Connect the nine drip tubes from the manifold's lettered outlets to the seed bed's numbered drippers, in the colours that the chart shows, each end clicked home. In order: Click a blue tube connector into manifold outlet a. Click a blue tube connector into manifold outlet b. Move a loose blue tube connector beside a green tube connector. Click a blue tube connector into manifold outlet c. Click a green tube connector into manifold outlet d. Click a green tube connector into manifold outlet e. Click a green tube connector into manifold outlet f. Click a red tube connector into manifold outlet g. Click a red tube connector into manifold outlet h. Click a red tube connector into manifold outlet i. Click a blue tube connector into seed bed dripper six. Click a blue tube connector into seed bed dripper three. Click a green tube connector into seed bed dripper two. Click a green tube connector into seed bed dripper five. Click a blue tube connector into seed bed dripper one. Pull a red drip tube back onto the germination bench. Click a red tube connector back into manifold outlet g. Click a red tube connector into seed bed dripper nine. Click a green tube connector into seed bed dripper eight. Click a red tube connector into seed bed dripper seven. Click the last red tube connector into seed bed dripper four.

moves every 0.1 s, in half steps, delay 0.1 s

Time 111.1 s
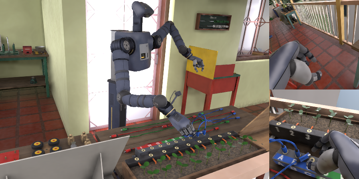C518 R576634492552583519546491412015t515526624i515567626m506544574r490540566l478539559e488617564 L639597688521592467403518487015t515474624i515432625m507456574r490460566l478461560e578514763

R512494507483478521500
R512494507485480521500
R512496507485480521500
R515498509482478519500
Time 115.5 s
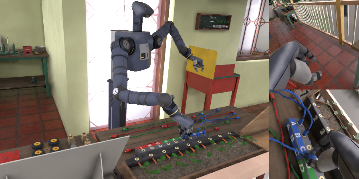C518 R569638491509599504594492468005t517532624i516558626m507545563r490542556l478542551e483605546 L639597688521592467403518487015t515474624i515432625m507456574r490460566l478461560e578514763

Rt499494500i499507499m500499501r500500501l500500501
Rt498491500i499509499m500500502r500499504l500498504
Rt498490500i499507500m500499504r500499503l500499503
Rt498491500m500499508r500499506l501498505
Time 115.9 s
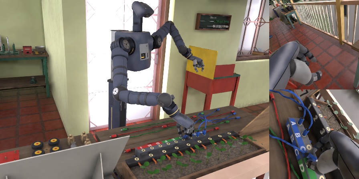C518 R569638491509600504594493468014t516526624i515566625m507545564r490541558l478541553e483605546 L639597688521592467403518487015t515474624i515432625m507456574r490460566l478461560e578514763

Rm500500505l500500503
Rt499496501m499501504r500500504
R500500500m499500502r500500502l500500502
R500498500498500501500m500500502r500500502
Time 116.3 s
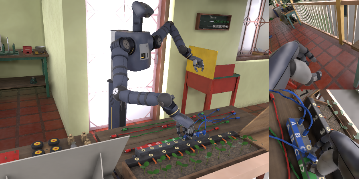C518 R569638491509600504594493468020t515522624i515568625m506544571r490541564l478540557e483605546 L638597688521592467403518487015t515474624i515432625m507456574r490460566l478461560e578514763

R501496502489500505500t499498501m500500502r500500502
R501492504479502508500t500500501m500500502l501500501
R502490506472504510500t500504500
R502490506468506511500t501506499l501499501
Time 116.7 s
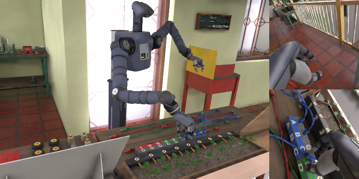C518 R569637491505600493594493468021t514520625i515568625m506544573r490541566l479540559e482605547 L639597688521592467403518487015t515474624i515432625m507456574r490460566l478461560e578514763

R502492506466506511500m500500501
R504494507466504513500
R504494507466504513500
R504494507466504513500
